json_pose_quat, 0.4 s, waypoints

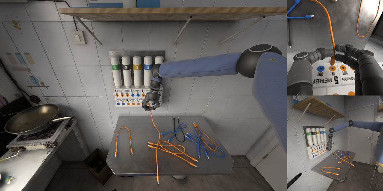R 854 54 219, 9 17 -98, -21 97 15, 1, tips 0 -14 159, 15 8 161, -15 9 160. Base. Head 7 31. Camera 148 8 777, 85 11 -52, 13 -99 0
{"arm": {"position": [0.854, 0.054, 0.219], "rotation": [0.053, -0.100, 0.990, 0.079], "gripper": 0.001, "thumb": [0.000, -0.014, 0.159], "index": [0.015, 0.008, 0.161], "middle": [-0.015, 0.009, 0.160]}, "base": [0.000, 0.000, 0.000], "head": [0.130, 0.537]}

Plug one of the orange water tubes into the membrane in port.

{"arm": {"position": [0.872, 0.063, 0.208], "gripper": 0.000, "thumb": [0.000, -0.011, 0.158], "index": [0.015, 0.005, 0.159], "middle": [-0.015, 0.008, 0.159]}, "head": [0.129, 0.538]}
